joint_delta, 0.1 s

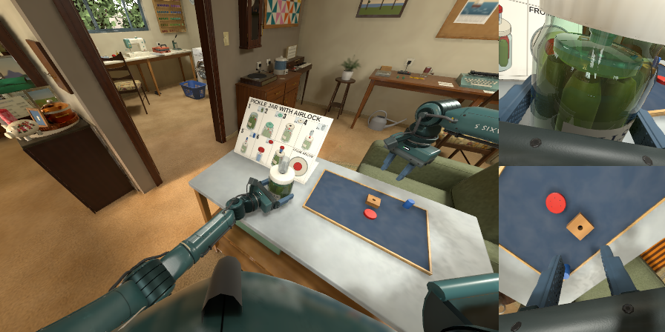R joints 110 71 -121 77 -85 80 78, 461 -533 983, 1 -6 -100, 96 28 0, 44. L joints 32 -5 -49 53 -53 24 -109, 535 -185 860, 43 -90 -8, -90 -43 0, 96. Torso joints 435. Base. Camera 113 -9 1369, 74 -8 -67, -11 -99 0

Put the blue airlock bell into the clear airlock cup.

R460515503431505462390500 L500500500499500500500491 B500500500
